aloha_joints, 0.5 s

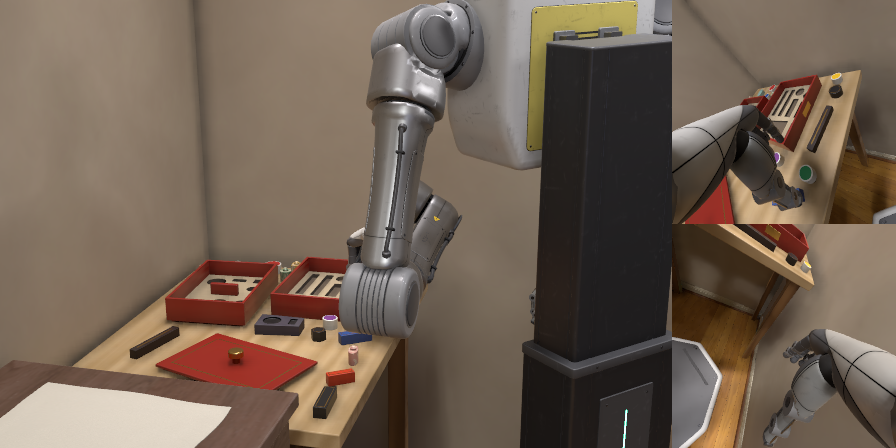R joints -38 26 -30 122 -1 -47 9, 223 -246 766, -12 -6 -99, 93 35 -13, 104, tips 9 -10 133, 25 112 135, 7 113 135, -11 113 131. L joints -20 25 -51 133 -31 -78 54, 317 157 896, 3 1 -100, -100 -7 -3, 53, tips 11 -2 134, 16 -96 135, 7 -47 81, -10 -43 72. Torso joints 883. Base. Camera -1106 1040 1519, 83 -47 -29, -50 -87 -2
[-0.349, 0.439, -0.893, 2.326, -0.534, -1.364, 0.939, 0.51, 0.011, -0.002, 0.134, 0.016, -0.096, 0.135, 0.007, -0.047, 0.081, -0.010, -0.043, 0.072, -0.666, 0.451, -0.517, 2.130, -0.024, -0.829, 0.151, 1.00, 0.009, -0.010, 0.133, 0.025, 0.112, 0.135, 0.007, 0.113, 0.135, -0.011, 0.113, 0.131, 0.883, 0.000, 0.000, 0.000]

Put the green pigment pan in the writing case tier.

[-0.370, 0.453, -0.883, 2.212, -0.554, -1.230, 1.011, 0.34, 0.013, -0.015, 0.134, 0.016, -0.085, 0.136, 0.007, -0.047, 0.081, -0.010, -0.043, 0.072, -0.666, 0.451, -0.517, 2.133, -0.024, -0.830, 0.151, 1.00, 0.009, -0.010, 0.133, 0.025, 0.112, 0.135, 0.007, 0.113, 0.135, -0.011, 0.113, 0.131, 0.882, 0.000, 0.000, 0.000]
